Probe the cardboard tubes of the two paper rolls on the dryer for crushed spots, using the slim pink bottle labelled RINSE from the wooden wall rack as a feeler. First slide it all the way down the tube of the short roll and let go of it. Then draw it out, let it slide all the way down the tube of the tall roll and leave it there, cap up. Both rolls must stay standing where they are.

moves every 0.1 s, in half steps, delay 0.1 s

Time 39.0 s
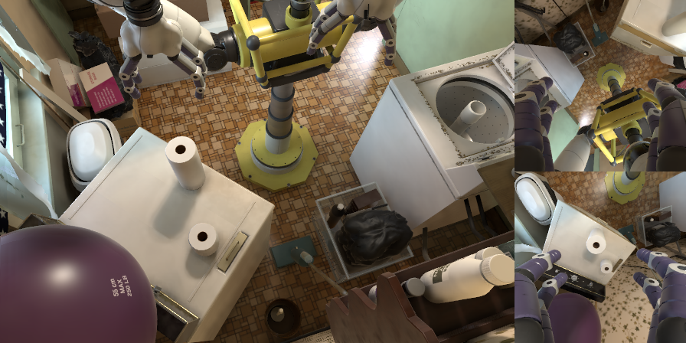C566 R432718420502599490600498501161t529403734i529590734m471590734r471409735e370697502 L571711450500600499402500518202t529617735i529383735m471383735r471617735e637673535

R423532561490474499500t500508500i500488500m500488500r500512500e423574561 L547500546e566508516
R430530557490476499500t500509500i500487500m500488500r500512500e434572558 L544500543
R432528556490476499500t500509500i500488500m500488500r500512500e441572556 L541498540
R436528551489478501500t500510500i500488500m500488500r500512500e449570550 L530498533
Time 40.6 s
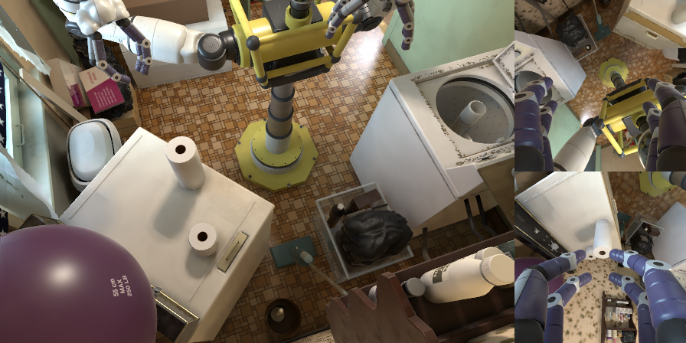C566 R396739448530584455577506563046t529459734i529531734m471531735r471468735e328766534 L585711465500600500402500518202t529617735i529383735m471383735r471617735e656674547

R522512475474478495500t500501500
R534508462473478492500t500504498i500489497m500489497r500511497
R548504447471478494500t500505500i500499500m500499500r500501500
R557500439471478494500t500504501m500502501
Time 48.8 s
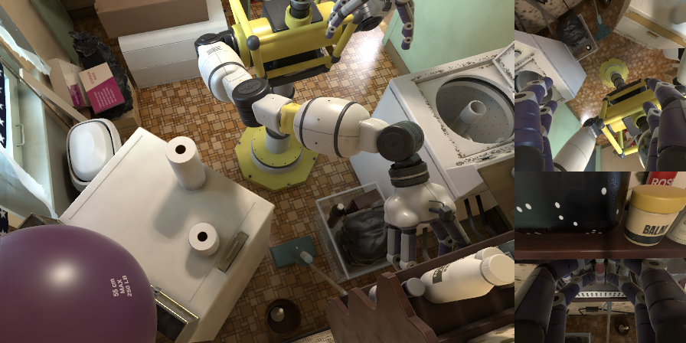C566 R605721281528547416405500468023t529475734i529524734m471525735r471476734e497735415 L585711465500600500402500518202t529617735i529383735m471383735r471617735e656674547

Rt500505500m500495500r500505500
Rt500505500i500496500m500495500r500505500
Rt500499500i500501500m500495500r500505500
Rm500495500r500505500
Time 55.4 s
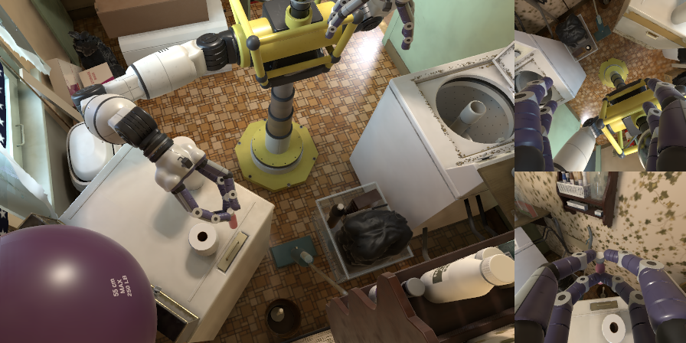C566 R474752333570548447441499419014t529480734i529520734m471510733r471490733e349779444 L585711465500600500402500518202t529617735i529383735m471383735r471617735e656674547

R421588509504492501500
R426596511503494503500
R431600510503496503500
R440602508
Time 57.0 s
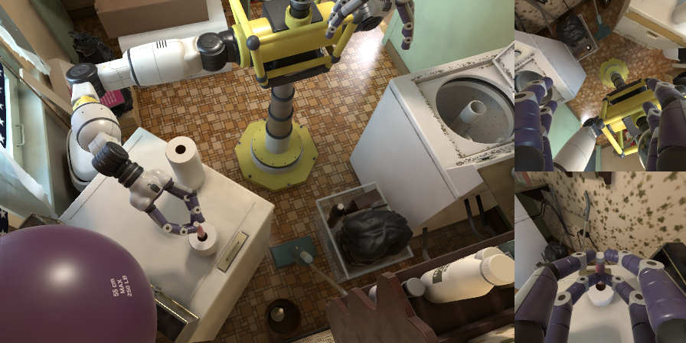C566 R444800337573550453446500416015t529480735i529520734m471511734r471489734e331790477 L585711465500600500402500518202t529617735i529383735m471383735r471617735e656674547

R496542499499500498500t500503499e494508513
R496544499t500502499i500496499m500498499r500502499e494508513
R496540501m500497499e495506511
R498536499i500497499e495500509
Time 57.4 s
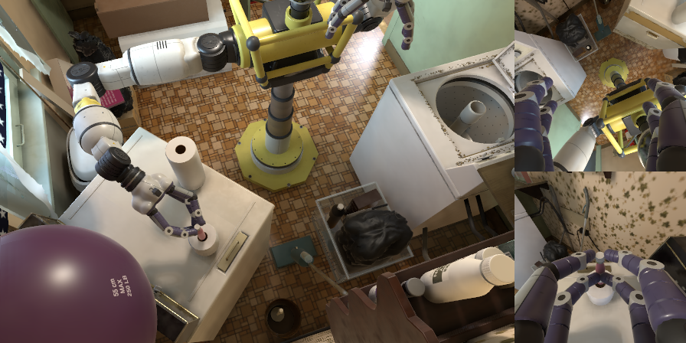C566 R444808337573549453446500416016t529479735i529521734m471511734r471489734e330792479 L585711465500600500402500518202t529617735i529383735m471383735r471617735e656675546

R498548501e495502509
R498556499501500502500e498502506
R498556501504500507500e501502496
R499546502510500515500
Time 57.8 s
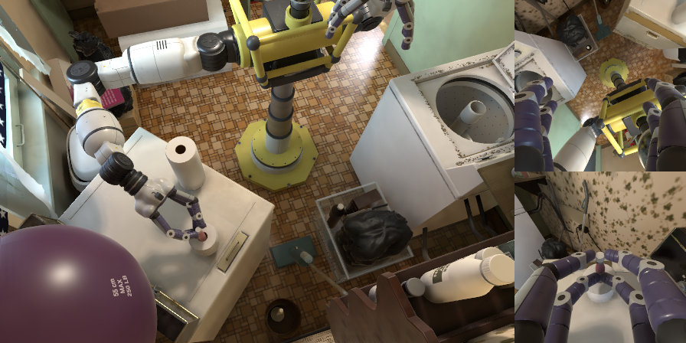C566 R443818337573550453446500416016t529479735i529521734m471511734r471489734e329792481 L585711465500600500402500518202t529617735i529383735m471383735r471617735e656674546

R499526502516500525500
R498512501520500533500t500503499i500495499r500504499
R496502499521500535500t500504499i500494498m500496498r500504498
R498502499523500536500m500495498r500505498
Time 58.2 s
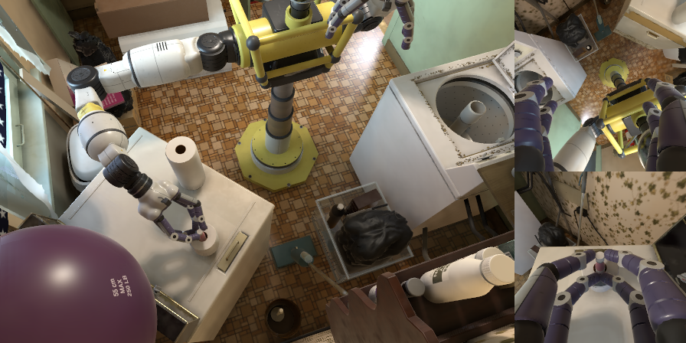C566 R442824338563566460447500416016t529479735i529521734m471511734r471489734e332792475 L585710465500600500402500518202t529617735i529383735m471383735r471617735e656674547

R501502498523500536500t500505499i500493498m500494498r500506498
R501502498523502536500t500505498
R501504498521502537500
R503504497521500537500i500493497e556478410
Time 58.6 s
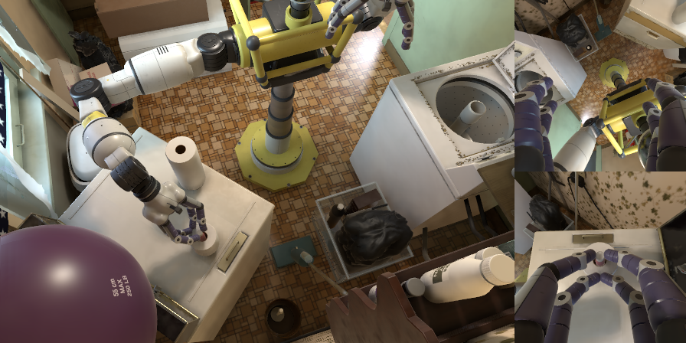C566 R441826338546584471446501416015t529480735i529520735m471511734r471489734e339790459 L585711465500600500402500518202t529617735i529383735m471383735r471617735e656674546

R505506497523500538500
R505506497523500536500
R505506497518500532500
R503504497514502525500
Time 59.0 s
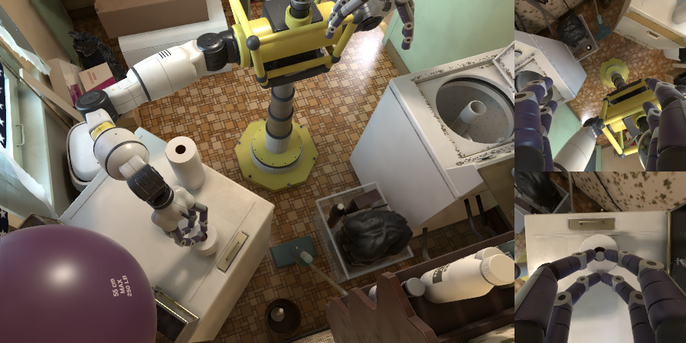C566 R441828339526595485447501415015t530480735i529520734m471511734r471489734e350787442 L585711465500600500402500518202t529617735i529383735m471383735r471617735e656674547

hold
R500502500502500507500t500504499i500495498m500495498r500504498
Rm500496499
Rt500503499i500496499m500497499r500503499
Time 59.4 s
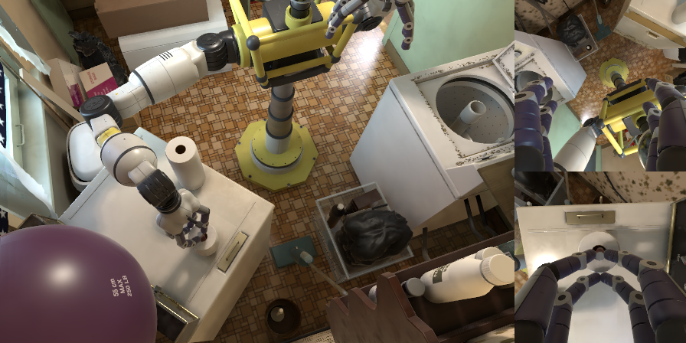C566 R441829339518598489446500416015t530480735i529520734m471511734r471489734e356785435 L585711465500600500402500518202t529617735i529383735m471383735r471617735e656674546

Rt500502499i500497499m500498499r500502499
Rt500501500i500499500m500499500r500501500
Rt500499500i500501500m500501500r500499500
Rt500497500i500503500m500503500r500497500
Rt500495500i500505500m500505500r500495500
Rt500484500i500516500m500522500r500479500
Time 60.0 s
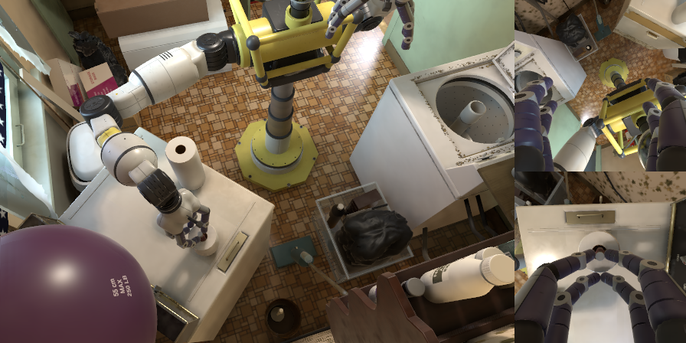C566 R441828339517598488446500416018t530478735i529522734m471513735r471487734e356785435 L585711465500600500402500518202t529617735i529383735m471383735r471617735e656674546

Rt500487500m500523500r500478500
Ri500509500
Rr500492500
hold
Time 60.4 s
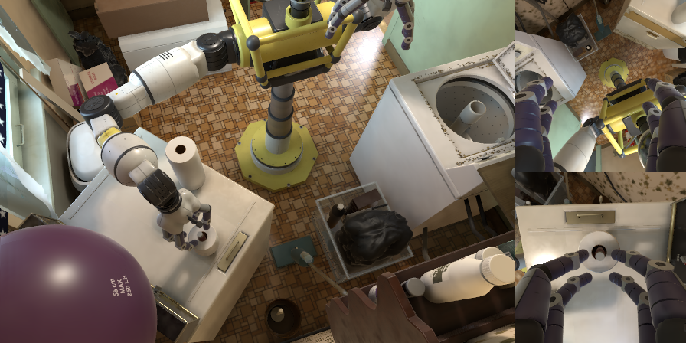C566 R441829339517598489446500416047t530463735i529537734m471535735r471466734e356785435 L585711465500600500402500518202t529617735i529383735m471383735r471617735e656674546

R500498500501500498500
R502488499496500493500
R505478495490500485500
R507470496484500475500
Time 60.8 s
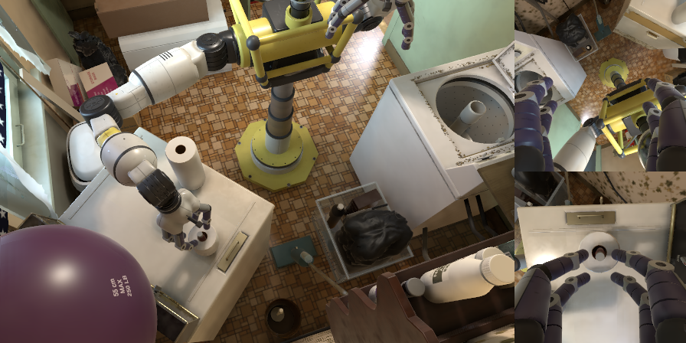C566 R441828338519597488446500416048t530463735i529537734m471537735r471463734e355785435 L585711465500600500402500518202t529617735i529383735m471383735r471617735e656674547

R507468496481500470500
R505470495479500465500
R505474495479500465500
R503480497477500462500
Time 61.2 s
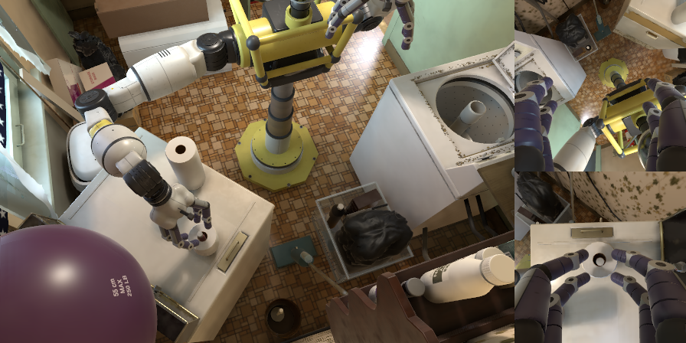C566 R444821337536590477446500416048t530463735i529537734m471537735r471463734e347787445 L585711465500600500402500518202t529617735i529383735m471383735r471617735e656674546

R502484499477500462500
R501488498477500462500
R501488498477500462500
R502492501479498465500
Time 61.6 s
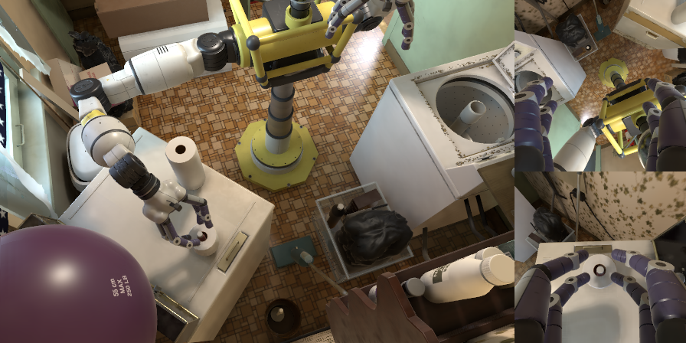C566 R446817336555575464446500416048t530463735i529537734m471537735r471463734e338790460 L585711465500600500402500518202t529617735i529383735m471383735r471617735e656674546

R500494500479500465500
R500496500481500470500
R496498499486500477500
R498496499491500487500
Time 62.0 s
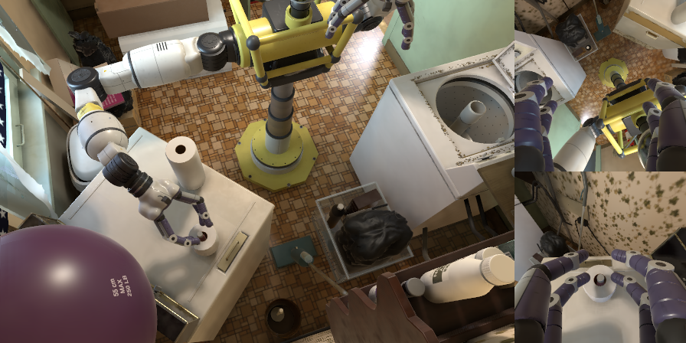C566 R447815335570556455446500416048t530463735i529537734m471537735r471463734e332791474 L585711465500600500402500518202t529617735i529383735m471383735r471617735e656674546

hold
hold
hold
R502512499t500506500i500495500m500495500r500504500
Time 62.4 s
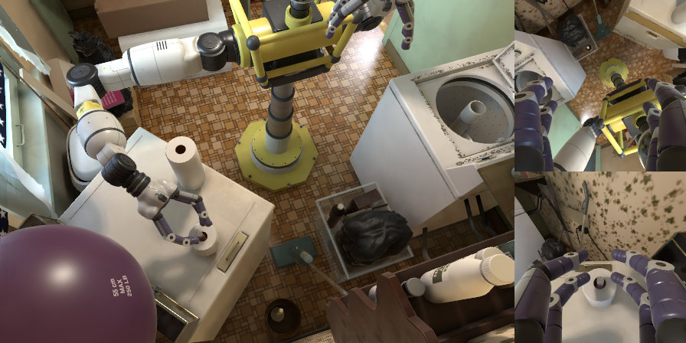C566 R447814335573550453446500416048t530463735i529537734m471537735r471463734e331791477 L585711465500600500402500518202t529617735i529383735m471383735r471617735e656674546

R503522497
R504530495i500495500m500495500r500504500
R504532495t500502500
R503530497t500505498i500494498m500494498r500506498
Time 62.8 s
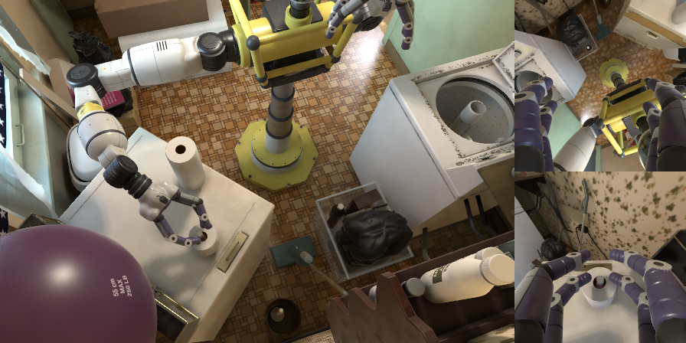C566 R447818334573550453446500416037t530469735i529532734m471532735r471467734e331791477 L585711465500600500402500518202t529617735i529383735m471383735r471617735e656674546

R502526499t500500499i500499500m500499500r500502500
R502514501t500499500
Ri500502501
Rt500499501
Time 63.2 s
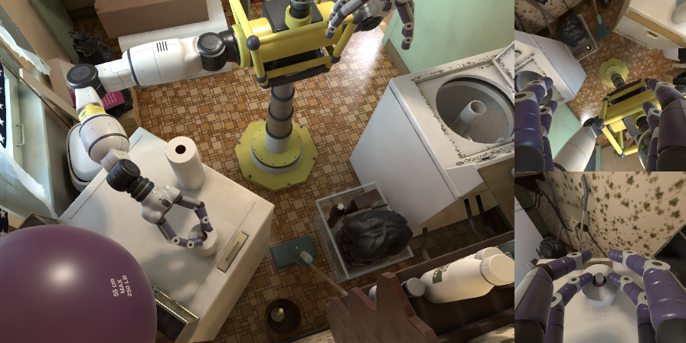C566 R448823334573550453446500416033t530470734i529529734m471530734r471470734e331792477 L585711465500600500402500518202t529617735i529383735m471383735r471617735e656674546

hold
Rt500505500i500496500m500495500r500504500
hold
Rt500505500i500495500m500495500r500504500
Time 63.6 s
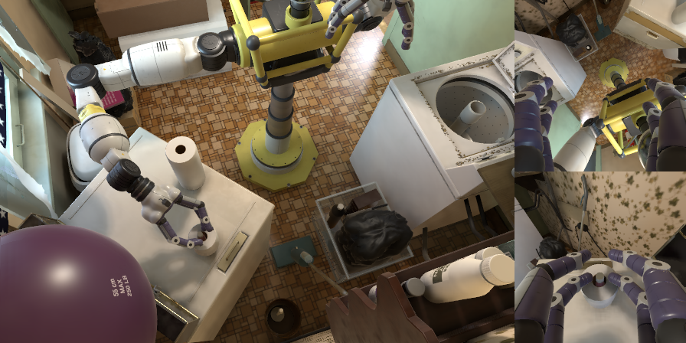C566 R448823334573550453446500416033t530471735i529529734m471529734r471470734e331792477 L585711465500600500402500518202t529617735i529383735m471383735r471617735e656674546

Rt500505500i500495500m500495500r500504500
Rt500505500i500495500m500495500r500504500
Rt500505500i500495500m500495500r500504500
Rt500505500i500495500m500495500r500504500
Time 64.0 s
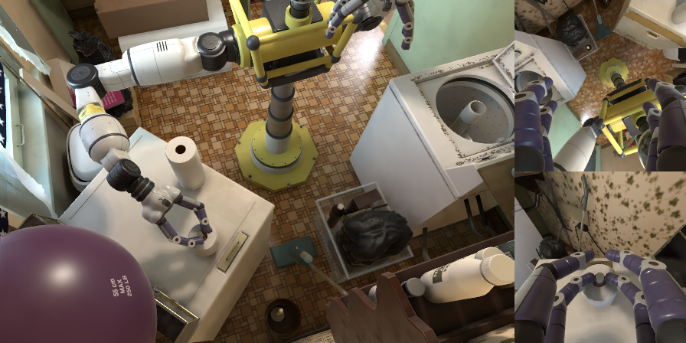C566 R448823334573550453446500416019t530478734i529523734m471522734r471476734e331792477 L585711465500600500402500518202t529617735i529383735m471383735r471617735e656674546

Rt500505500i500495500m500495500r500504500
Rt500505500i500495500m500501500r500499500
Rt500505500i500495500m500501499
Rt500505500i500495500
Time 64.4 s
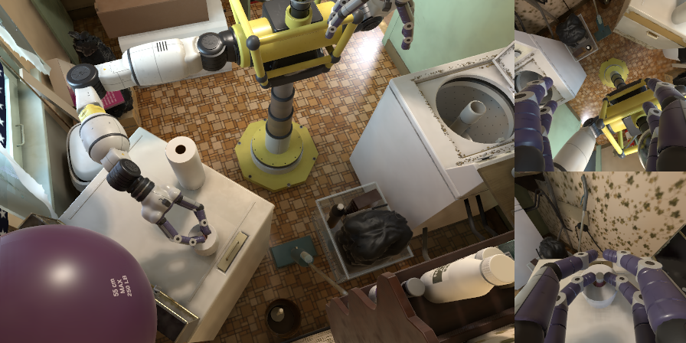C566 R448823334573550453446500416007t530484734i529517734m471520735r471477735e331792477 L585711465500600500402500518202t529617735i529383735m471383735r471617735e656674546

Rt500505500i500495500
Ri500495500
Rt500502499i500497499m500497499r500504499
R500498500t500503499i500495498m500495499r500506499
R501486498t500502499i500497499m500501500r500500501
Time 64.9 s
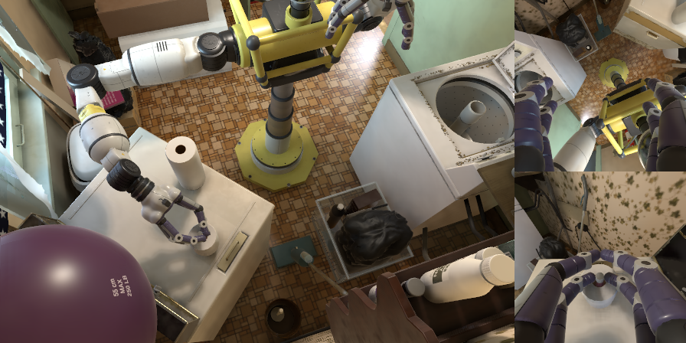C566 R448823334573550453446500416000t530489735i529512735m471521734r471476734e331792477 L585711465500600500402500518202t529617735i529383735m471383735r471617735e656674546

R501468498t500503499i500495498m500497499r500503499
R502442499
R502424499t500504499i500494498
R502412499500500500500
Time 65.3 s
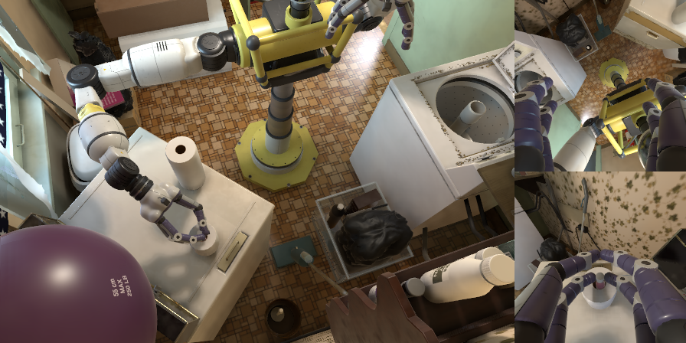C566 R448817334573550453446500416000t530490735i529512735m471520734r471478734e331791476 L585711465500600500402500518202t529617735i529383735m471383735r471617735e656674546

R504410499
R504404499t500503498i500495498
R503406503
R497404518t500502498
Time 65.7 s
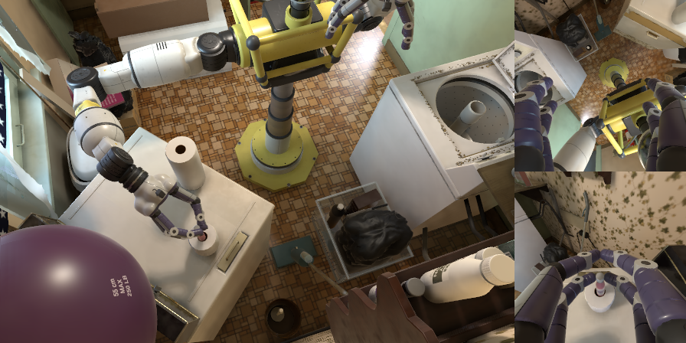C566 R448798334573550453446500416000t530490735i529512735m471520734r471478734e333790472 L585711465500600500402500518202t529617735i529383735m471383735r471617735e656674546

R494404536500498500500i500496498
R487408553
R485410562500496500500
R481410569
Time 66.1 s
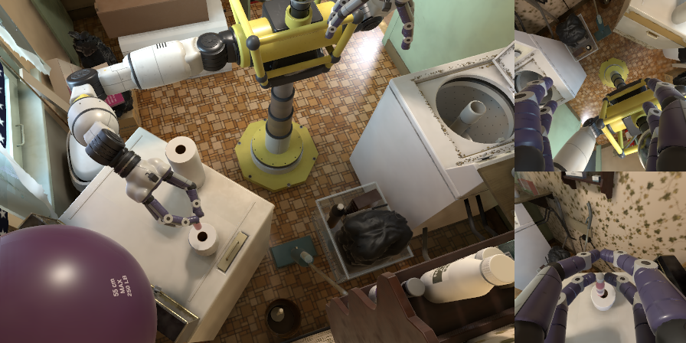C566 R447779340573551454446500416000t530489734i529511734m471520734r471478734e333789471 L585711465500600500402500518202t529617735i529383735m471383735r471617735e656674546

R481412567501494498500
R481414567t500502499
R480414571501494498500
R480422580500494500500
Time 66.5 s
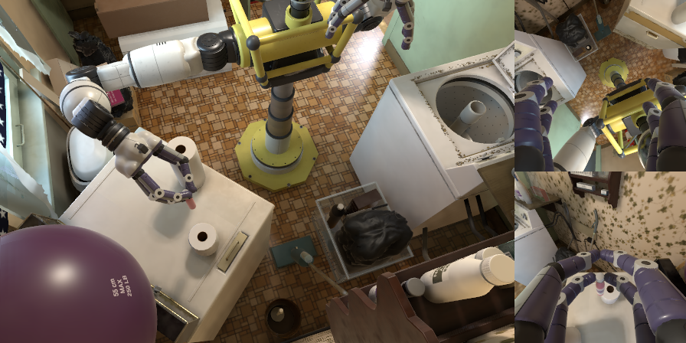C566 R443761354574550455448500415000t530489734i529511734m471520734r471478734e332788474 L585711465500600500402500518202t529617735i529383735m471383735r471617735e656674546

R480434588502494501500i500497499e492502512
R477452597502492501500e488508528
R473468603e484514541
R472484606501492498500e480522557
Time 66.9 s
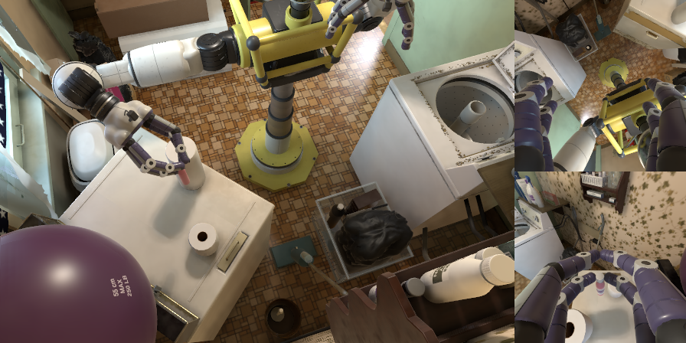C566 R439747372575550456450499413000t530489734i529511734m471520734r471478734e330788479 L585711465500600500402500518202t529617735i529383735m471383735r471617735e656675546

R474498607502492499500e482524564
R476504599502492501500t500502499
R480506588502492501500
R486506565
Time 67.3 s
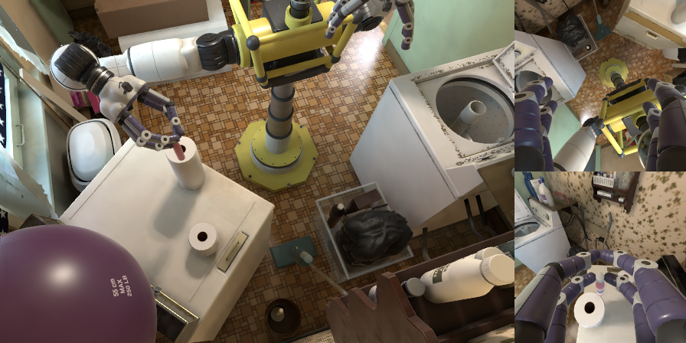C566 R433745393576549458452499412000t530489734i529511734m471520734r471478734e326793493 L585711465500600500402500518202t529617735i529383735m471383735r471617735e656674546

R491504541504494501500
R495502519504494501500
hold
hold
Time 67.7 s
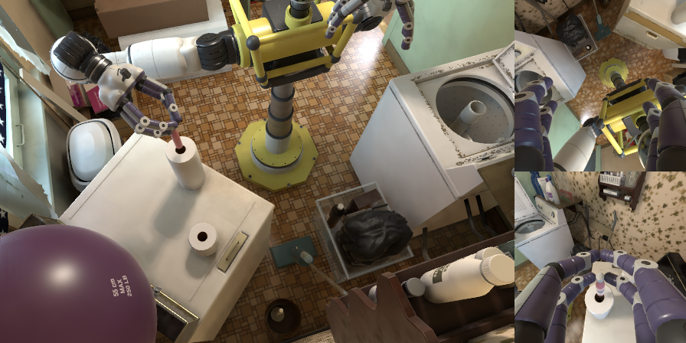C566 R431746404577549460454499411000t530489734i529511734m471520734r471478734e325796499 L585711465500600500402500518202t529617735i529383735m471383735r471617735e656674546

hold
hold
hold
hold
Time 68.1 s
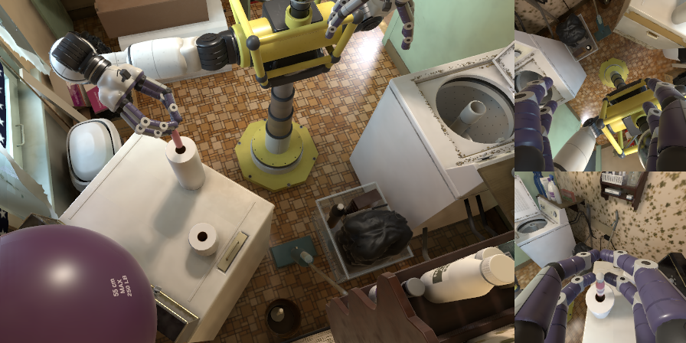C566 R431746404577550461455500411000t530489734i529511734m471520734r471478734e325795499 L585711465500600500402500518202t529617735i529383735m471383735r471617735e656674546

R498514501
R496530501
R496540501502500501500i500498499
R496542501
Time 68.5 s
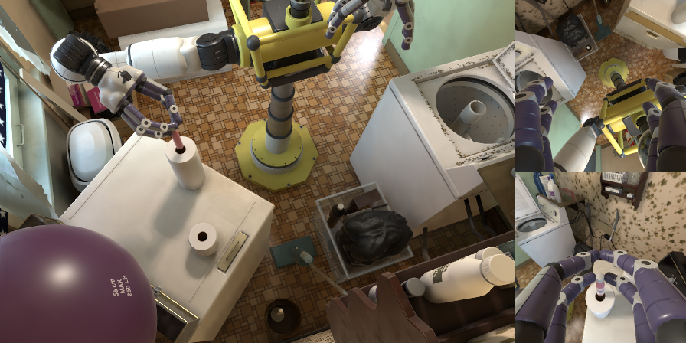C566 R431749404577550461455500410000t530489734i529511734m471520734r471478734e325796501 L585711465500600500402500518202t529617735i529383735m471383735r471617735e656674546

R498538501
R498536501e497518526
R499544502 Le500500500
R500558500e498522537
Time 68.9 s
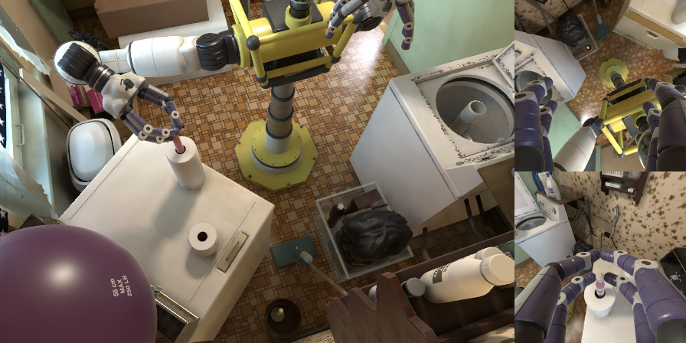C566 R430756404577550462455500410000t530489734i529512734m471520734r471478734e324799507 L585710465500600500402500518202t529617735i529383735m471383735r471617735e656675546

R500562500
R498572501
R498570499
R499566502
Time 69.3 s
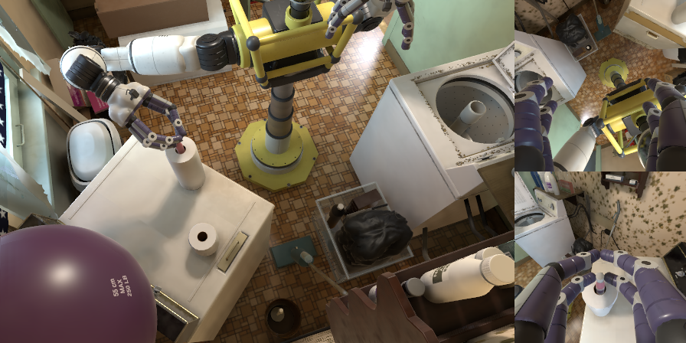C566 R430770404577550462456500410000t530489734i529512734m471520734r471478734e324803516 L585711465500600500402500518202t529617735i529383735m471383735r471617735e656675546

R499552502
R500538500i500497499
R498518499
hold
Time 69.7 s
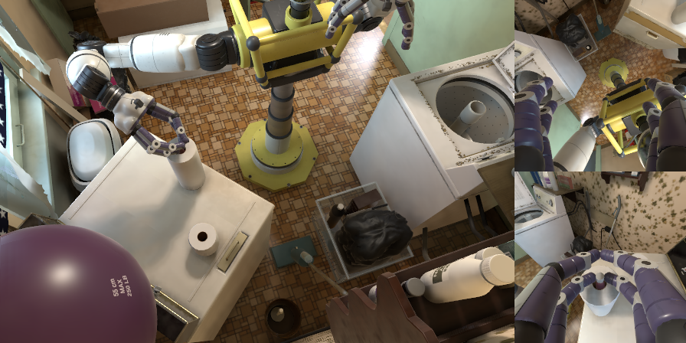C566 R430781404578550462456500410000t530489734i529512734m471520734r471478734e324805524 L585711465500600500402500518202t529617735i529383735m471383735r471617735e656675546

hold
R500500500
hold
hold
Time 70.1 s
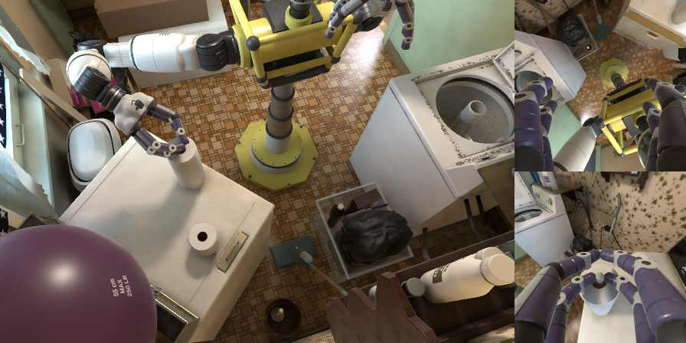C566 R430782404577551462455500410000t530489734i529512734m471520734r471478734e324805525 L585711465500600500402500518202t529617735i529383735m471383735r471617735e656675546

hold
hold
Rt500499499i500500499m500499499r500501499
Rt500488500i500511500m500506500r500495500
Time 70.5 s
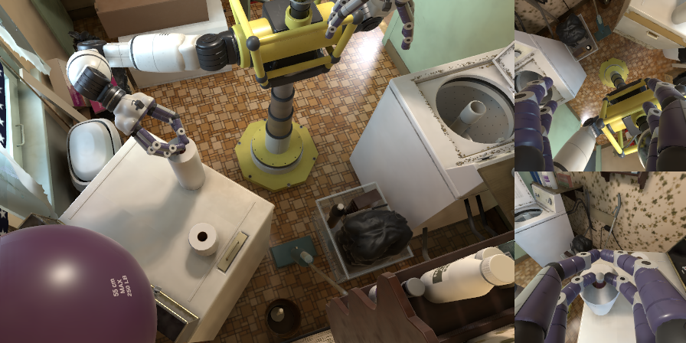C566 R430782404577551462455500410000t530489734i529512734m471520734r471478734e324805525 L585711465500600500402500518202t529617735i529383735m471383735r471617735e656675546

Rt500477501i500523501m500514501r500488501
Rt500476501i500525501m500515501r500486501
hold
Rt500495500i500507500
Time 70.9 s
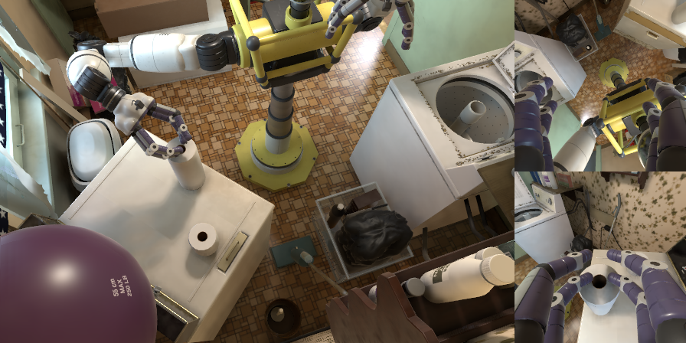C566 R430782404577551462455500410038t530467735i529531735m471532735r471468735e324805524 L585711465500600500402500518202t529617735i529383735m471383735r471617735e656675546

hold
hold
R498494501
R495482503i500499500
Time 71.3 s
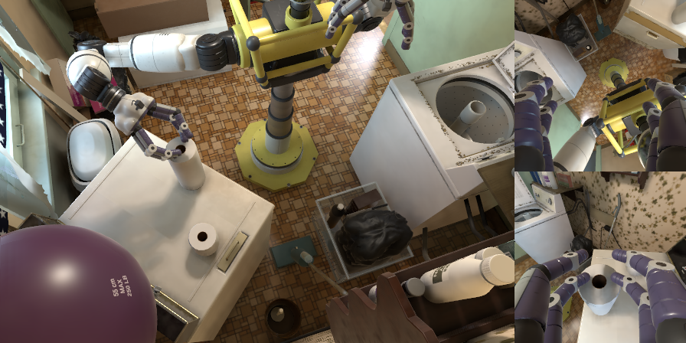C566 R430782404577551462455500410050t530462735i529538735m471536735r471463735e324805524 L585711465500600500402500518202t529617735i529383735m471383735r471617735e656675546

R490464506t500501500
R485450508498500499500e500500477
R471442515
R452442524
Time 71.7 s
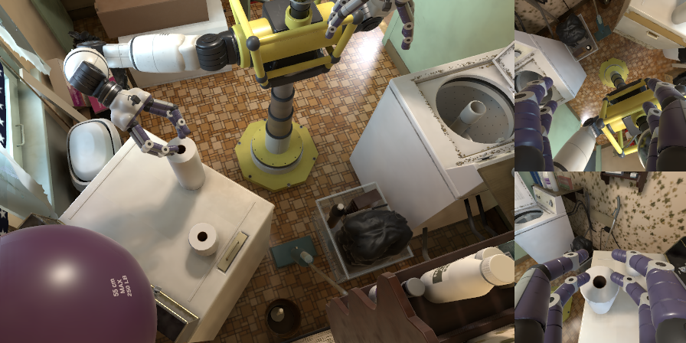C566 R428775405577550461455500411049t530463735i529537735m471536735r471463735e324805522 L585711465500600500402500518202t529617735i529383735m471383735r471617735e656675546

R433448531
R423458539
R423470537
R433476533
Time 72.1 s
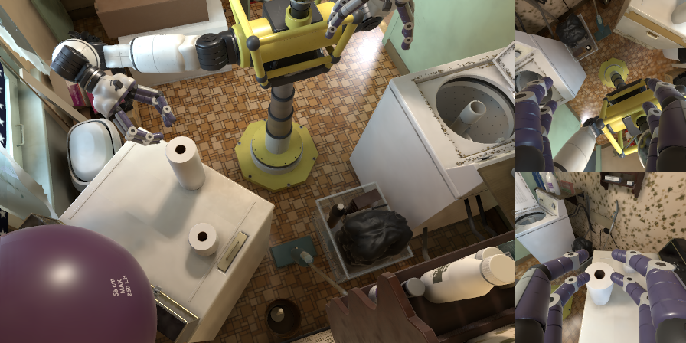C566 R416764411577550461455500411048t530463735i529537735m471536735r471463735e324806523 L585711465500600500402500518202t529617735i529383735m471383735r471617735e656675546

R447482525
R464488517
R480494511
R491496504
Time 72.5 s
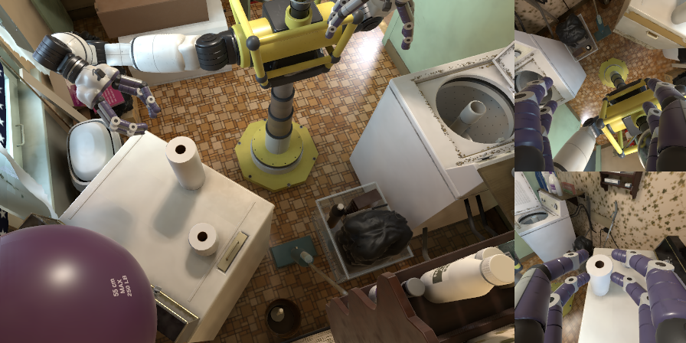C566 R405760417578549461455500411048t530463735i529537735m471537735r471463735e325807527 L585711465500600500402500518202t529617735i529383735m471383735r471617735e656675546

hold
hold
hold
hold
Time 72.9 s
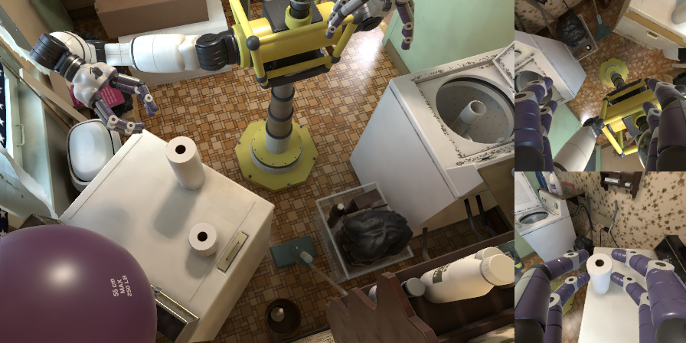C566 R404760417577550461455500411048t530463735i529537735m471537735r471463735e324806526 L585711465500600500402500518202t529617735i529383735m471383735r471617735e656675546

hold
hold
hold
hold
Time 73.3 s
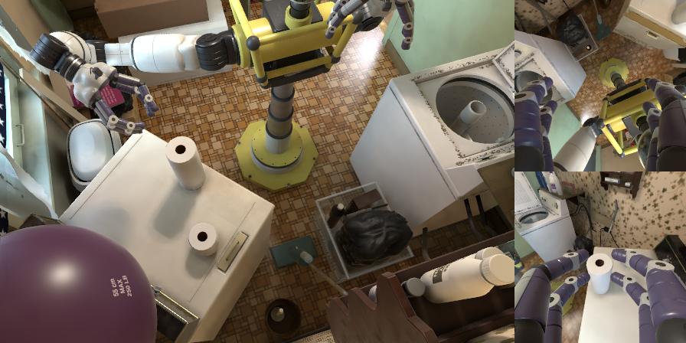C566 R404760417577550461455500411048t530463735i529537735m471537735r471463735e324806526 L585711465500600500402500518202t529617735i529383735m471383735r471617735e656674546

hold
hold
hold
hold
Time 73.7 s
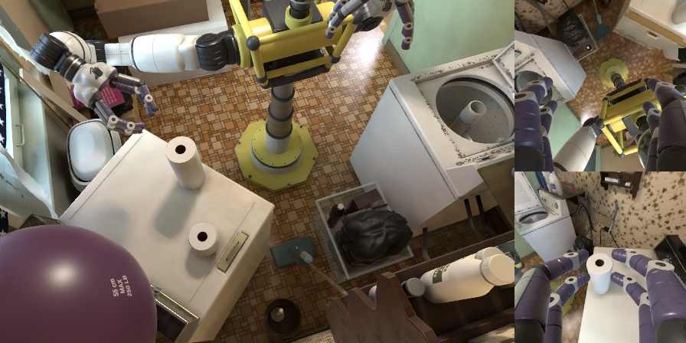C566 R404760417577550461455500411048t530463735i529537735m471537735r471463735e324806526 L585711465500600500402500518202t529617735i529383735m471383735r471617735e656674546

done
